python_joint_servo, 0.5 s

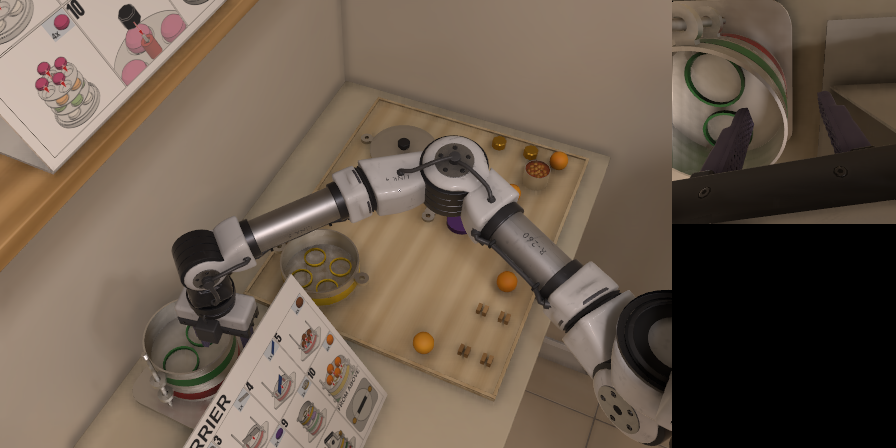R joints 29 101 -99 83 -78 82 127, 812 126 967, 0 0 -100, -96 -28 0, 62. Torso joints 686. Base. Camera 329 494 1954, 36 -52 -78, -85 -52 -5
arm.servo_j([0.498, 1.761, -1.726, 1.449, -1.362, 1.440, 2.214])
arm.gripper.move(0.062)
torso.move(0.686)
base.move(0.000, 0.000, 0.000)

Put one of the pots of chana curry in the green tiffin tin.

arm.servo_j([0.743, 1.831, -1.664, 1.562, -1.310, 1.481, 2.097])
